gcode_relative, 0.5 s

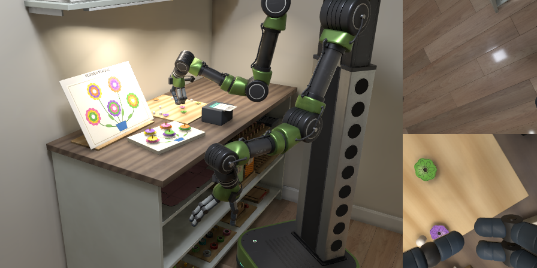R 425 -483 885, 0 -4 -100, -14 99 -4, 9, tips 0 -14 129, 12 13 130, -12 12 130. L 565 326 765, 32 -11 -94, -95 -7 -31, 126, tips 0 75 145, 12 -74 147, -12 -74 147. Base. Camera 1011 1373 1538, -33 -86 -39, -94 35 1

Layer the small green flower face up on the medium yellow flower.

T1 G91 G1 X-47.5 Y-57.9 Z-49.5 A0.8 B0.1 C-0.5 S29.0
T1 M100 (thumb) 0.0 -7.2 0.3
T1 M100 (index) 0.0 7.4 0.0
T1 M100 (middle) 0.0 6.7 0.0
